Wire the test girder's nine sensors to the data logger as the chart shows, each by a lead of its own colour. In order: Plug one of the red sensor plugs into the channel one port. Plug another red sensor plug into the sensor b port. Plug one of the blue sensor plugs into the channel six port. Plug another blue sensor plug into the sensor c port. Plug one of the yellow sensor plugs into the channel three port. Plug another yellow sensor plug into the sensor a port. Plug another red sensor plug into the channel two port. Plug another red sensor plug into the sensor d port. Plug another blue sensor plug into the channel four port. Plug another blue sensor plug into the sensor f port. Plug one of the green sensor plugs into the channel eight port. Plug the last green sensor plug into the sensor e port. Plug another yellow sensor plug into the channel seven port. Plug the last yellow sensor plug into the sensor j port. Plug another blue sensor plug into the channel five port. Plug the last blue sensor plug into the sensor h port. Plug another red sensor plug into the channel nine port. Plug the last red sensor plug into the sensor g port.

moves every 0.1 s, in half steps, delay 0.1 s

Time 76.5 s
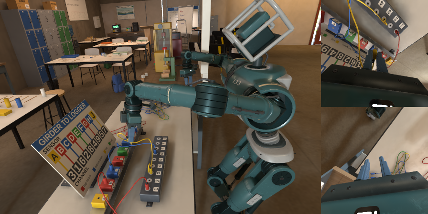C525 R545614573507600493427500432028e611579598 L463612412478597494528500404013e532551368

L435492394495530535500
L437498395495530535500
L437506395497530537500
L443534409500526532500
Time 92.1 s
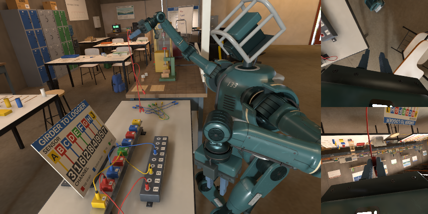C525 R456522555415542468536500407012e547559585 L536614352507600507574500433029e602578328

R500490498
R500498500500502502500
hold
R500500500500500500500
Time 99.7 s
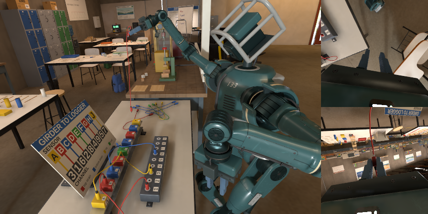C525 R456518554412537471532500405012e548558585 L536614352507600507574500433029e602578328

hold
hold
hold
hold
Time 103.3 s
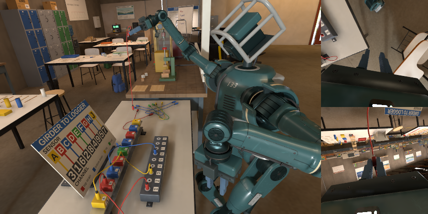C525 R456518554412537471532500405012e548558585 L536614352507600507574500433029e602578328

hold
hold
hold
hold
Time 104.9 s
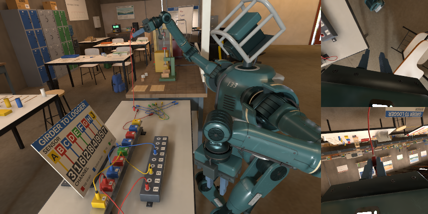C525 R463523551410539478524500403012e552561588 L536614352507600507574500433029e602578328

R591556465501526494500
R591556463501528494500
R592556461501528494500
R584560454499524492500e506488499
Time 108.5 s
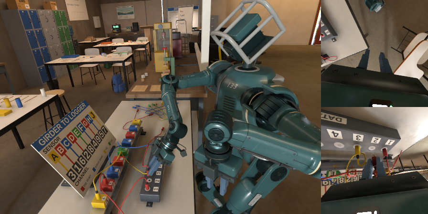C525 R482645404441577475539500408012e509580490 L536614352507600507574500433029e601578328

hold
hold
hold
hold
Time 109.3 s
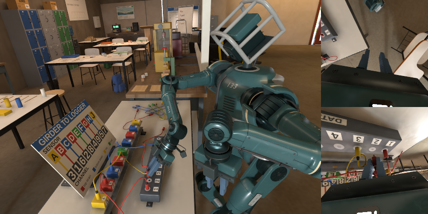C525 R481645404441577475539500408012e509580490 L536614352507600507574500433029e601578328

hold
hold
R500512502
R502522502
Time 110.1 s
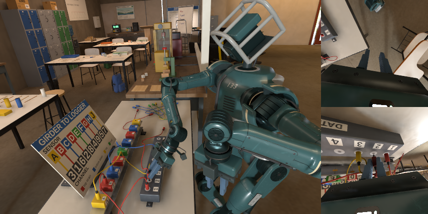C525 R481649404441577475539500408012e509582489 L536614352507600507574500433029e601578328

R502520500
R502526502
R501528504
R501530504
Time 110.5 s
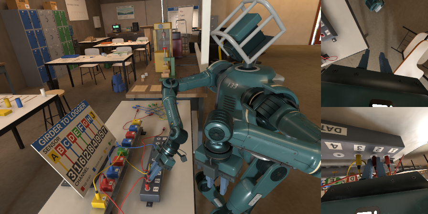C525 R482651404440576474539499408012e509584489 L536614352506600507574500433029e601578328

R501524504
hold
hold
hold
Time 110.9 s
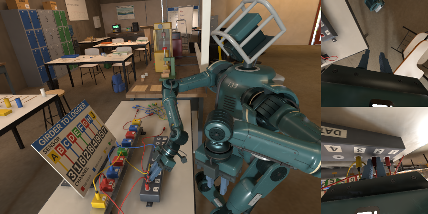C525 R482652404439575474539499408012e509585489 L536614352506600507574500433029e601578328

R500514502
R500506502e502494496
R500500502 Le502494500
R500498502502500498500
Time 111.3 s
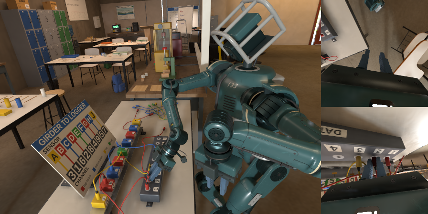C525 R482652404440576474539499408012e509584489 L536614352507600507574500433029e602577328

R500496502
hold
hold
hold
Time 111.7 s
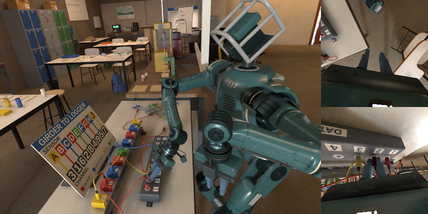C525 R481652404441577474539500408012e509584489 L536614352507600507574500433029e602578328

R500500500500500500500
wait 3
R500500500500500500516
hold
hold
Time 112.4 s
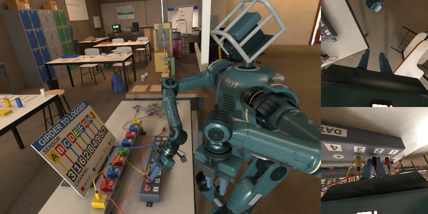C525 R481652404441577474539500408013e509585489 L536614352507600507574500433029e601578328

hold
R502498502
R507484505
R515464508
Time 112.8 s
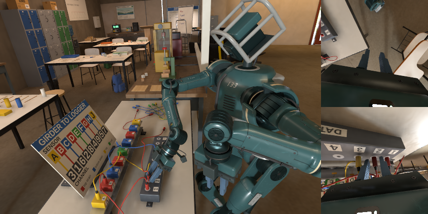C525 R482652404441577474539500408028e509584489 L536614352507600507574500433029e602578328

R527434511
R536406517e493440521 L500500502
R530394530502504498500e494430530 L496502516502498498500
R518396547503508494500e495432542 L492506535504496497500
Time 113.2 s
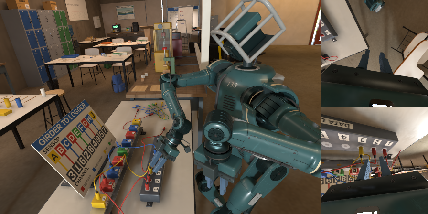C525 R487638407441576474540499408028e508576493 L536614352507600507574500433029e602577328

R512424578503514488500e492446560 L481512570507494495500
R515458609506522483500 L473518601511492491500
R515480625506524481500 L469522619513490490500
R516490629507524479500 L468522623513488490500
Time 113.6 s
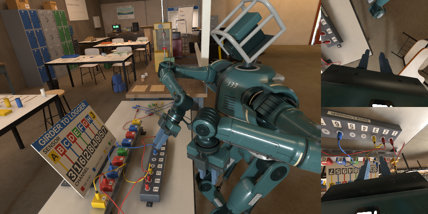C525 R491622423445582482530499405028e506564506 L532616366511599513577500436029e593572328

R516494629505526478500e501490601 L470522625515488490500e410454525
R516496629505526478500e509492604 L468522627517490490500e407458533
R518494629505526478500e517498609 L468522627517488490500e404470540
R518494629503526480500e526502612 L466522627517488492500e406482545
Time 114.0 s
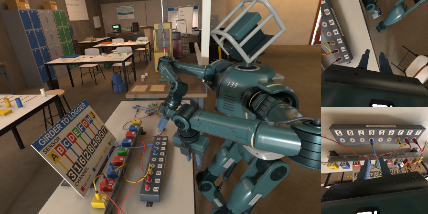C525 R495620451456590494512499401028e506563529 L525621394517595524582499443029e573562334

R518494629501526480500e536506615 L466520627517488492500e407490551
R516494627501524478500e548510617 L468520627517488492500e408500557
R516494629501524478500e560514614 L466522627517488492500e414508562
R518494629499526478500e573518612 L466522625517488492500e419514564
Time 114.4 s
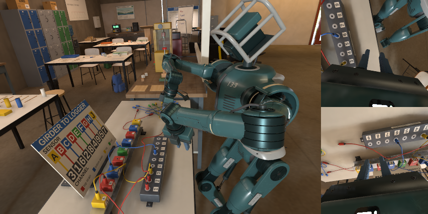C525 R498618479469595501493499400028e514564554 L518626421522591536587499450029e552559345

R518494629497526479500e583520607 L466520627517488494500e427518569
R518494627497524479500 L466520627519488494500e430526574
R518494627497524479500 L466520627519488494500
R516494629497526479500 L466520625519488494500
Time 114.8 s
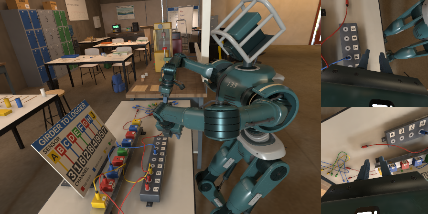C525 R502616507485599503475499403028e532568578 L511631449524584549591499458029e535563361

R516494629495526479500 L466522625519488494500
R516494627493524479500 L466522627519488496500
R517494621492524481500 L466520627517486496500e465542588
R516494613494522483500 L466522625519486496500e470546595
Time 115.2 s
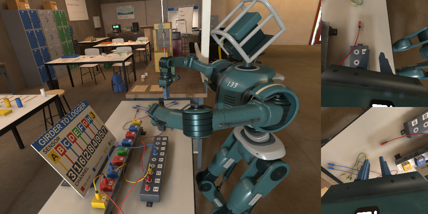C525 R505615532498600500459499409028e554575591 L505636473523577560594499465029e524573379

R510496580495516489500 L467532621519488496500
R505498541497508494500 L469544615517490496500
R502500516 L477554586512492500500
L488560551508494501500
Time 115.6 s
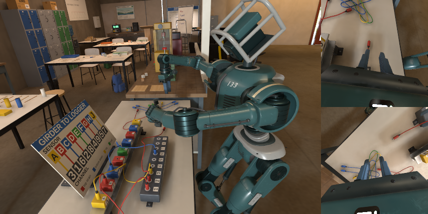C525 R508614552508599494447499415028e565579595 L497643503520567572596499474029e519586400

L493546521
L497526506
L498510502
hold
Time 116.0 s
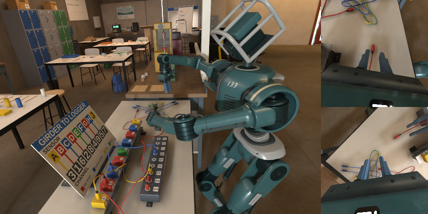C525 R508614553508599494447500415028e565579595 L496653510519564574597500476029e520595407

hold
hold
hold
L501506508500498500500
L504514519500496500500
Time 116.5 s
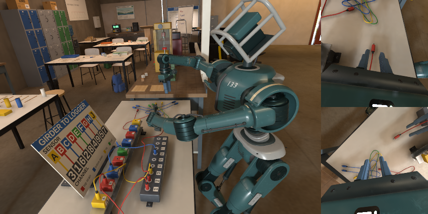C525 R508614553508599494447500415028e565579595 L496654510518564574597500476029e521595407

L506526533500494500500
L507536543500494500500
L507540541500494500500
L506538531
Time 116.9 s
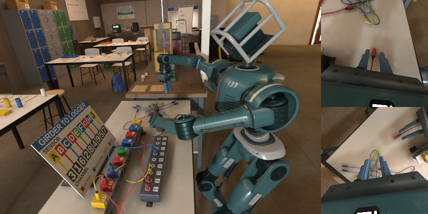C525 R508614553508599494447500415028e565579595 L497660518515564575598500480029e522598413

L502528516500496500500
L501520506
L500512502
hold
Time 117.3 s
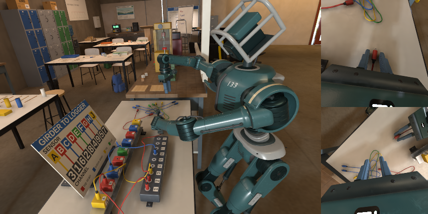C525 R508614553508599494447500415028e565579595 L498665521514564576598500482028e524603418

hold
hold
L500508502498500500472
hold
hold
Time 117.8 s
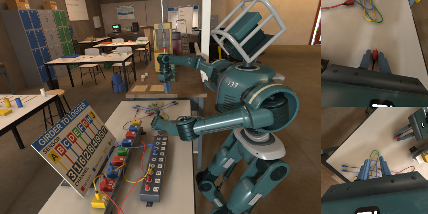C525 R508614553508599494447500415028e565579595 L497665521513564575598500483020e524603419

L506506501500502500500
L504504499
L503488494
L502466486
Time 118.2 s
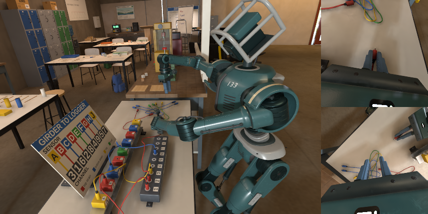C525 R508614553508599494447500415028e565579595 L497665521514564576598500482013e524603419

L493428473496502501500
L489402460494506501500
L484392450488512502500e484408464
L479392445483518504500e491408479
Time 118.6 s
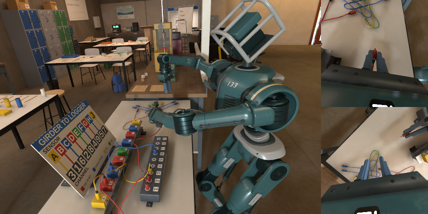C525 R508614553508599494447500415028e565579595 L496648514515567573598500479013e520592412

L471396442477526507500
L466402437471530508500
L462414431466534512500
L459424422464538518500
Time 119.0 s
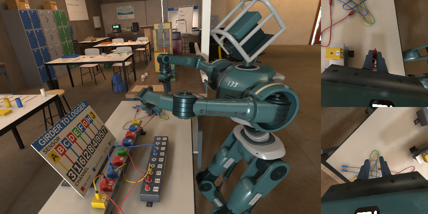C525 R508614553508599494447500415028e565578595 L489626501523580555592500461013e519573410

L456442416463542522500
L451460409463544526500
L448478405462546529500
L446488402464548534500
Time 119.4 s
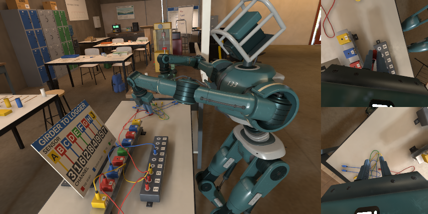C525 R508614553508599494447500415028e565578595 L479615482519595523575501434013e522562417

L446492402467548538500
L444492402471546541500e512456455
R500500500 L444492402477546541500
L444490402480546544500
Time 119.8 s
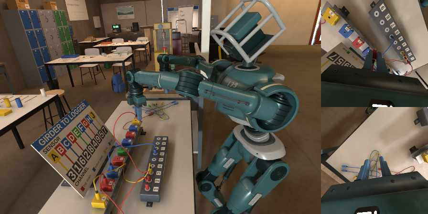C525 R508614553508599494447500415028e565579595 L467613460494600497547501412013e524554412

L444490404484546546500
L444492404486544547500
L443498406492544547500
L445512410496544546500
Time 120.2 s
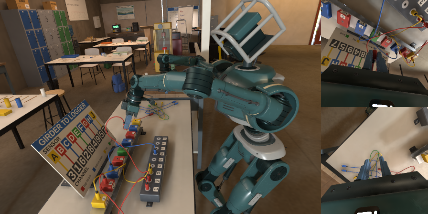C525 R508614553508599494447500415028e565579595 L454611439458590494513500401013e528547393

L457550426499536536500e518522420
L470586450501526526500e503542448
L483590476502514514500e490560465
L495576493e486558482
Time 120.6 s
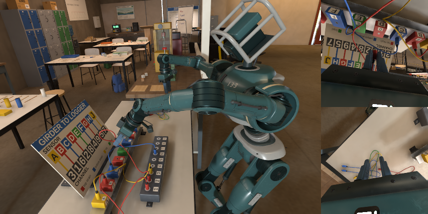C525 R508614553508599494447500415028e565579595 L446622425438578506490500401013e531551375

L500546500
L500520500
L500506500
hold
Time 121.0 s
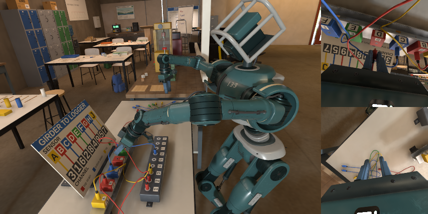C525 R508614553508599494447500415028e565579595 L445633424436577508488500401013e529559373

hold
L500500500500500502500
hold
hold
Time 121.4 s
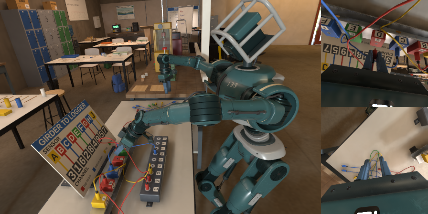C525 R508614553508599494447500415028e565579595 L445633424436576508488500401013e529560373

hold
L498510500
L496518498
L498518500
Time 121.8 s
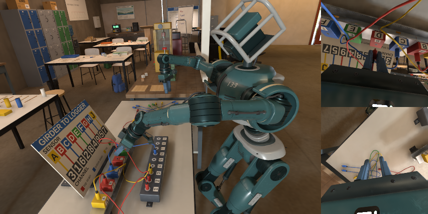C525 R508614553508599494447500415028e565579595 L445635424436576508488500401013e529560373

L498510500
L500512500
L500516500
L502522500
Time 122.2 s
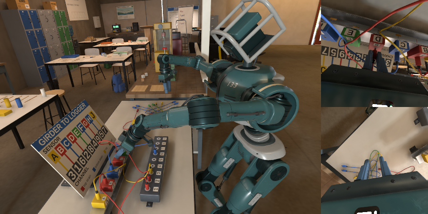C525 R508614553508599494447500415028e565579595 L445638424436576508488500401013e528562373

L502530500
L502536498
L502536498
L502536498
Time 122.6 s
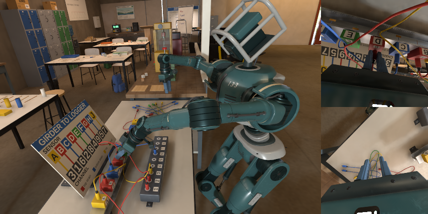C525 R508614553508600494447499415028e565579595 L445639424434574508488500401013e528564373

hold
hold
L500516500
L498498500
L498486500
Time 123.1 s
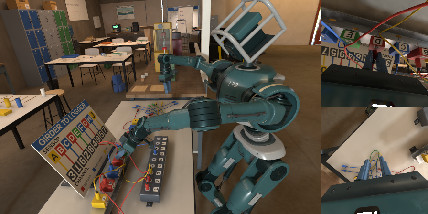C525 R508614553508600494447500415028e565579595 L445639424434574508488500401013e528564372

L498478500
L498472500
L498480500
hold
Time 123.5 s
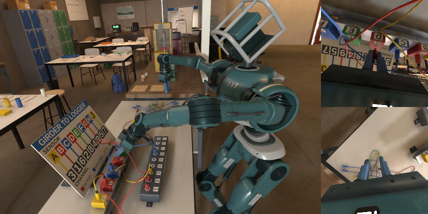C525 R508614553508599494447500415028e565579595 L445635424436576508488500401013e529561373

hold
hold
hold
hold
L500498498499500494500
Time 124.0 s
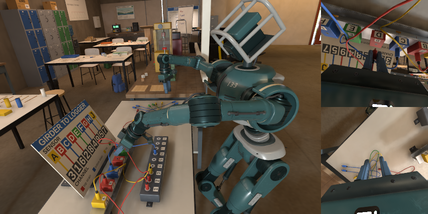C525 R508614553508599494447500415028e565579595 L445634424436576508488500401013e529561373

L502496498498500488500
L502494502498500486500
L502494502498500484500
L502496500500500488500
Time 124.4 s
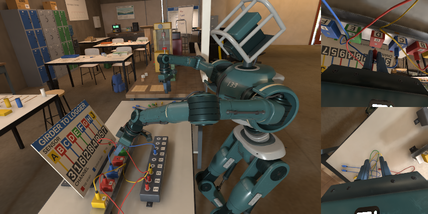C525 R508614553508599494447500415028e565579595 L445633424443582507488500401013e529560374

hold
L500500500500500498500
hold
hold
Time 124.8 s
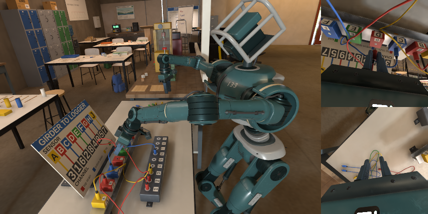C525 R508614553508599494447500415028e565579595 L445633424447584507488500401013e528560375

hold
hold
L500512500
L498522502
L498520502
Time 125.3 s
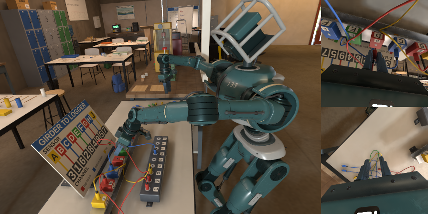C525 R508614553508599494447500415028e565579595 L445634424447584507488500401013e528561375

L500514500
L500514498
L502518500
L502518500
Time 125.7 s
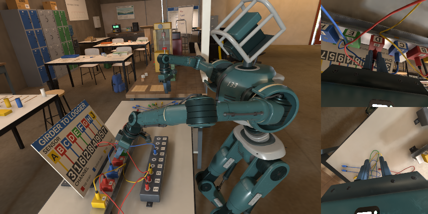C525 R508614553508599494447500415028e565579595 L445638424446584507488500401013e527563376

L504522501
hold
L504518501
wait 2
L506524499e497502506
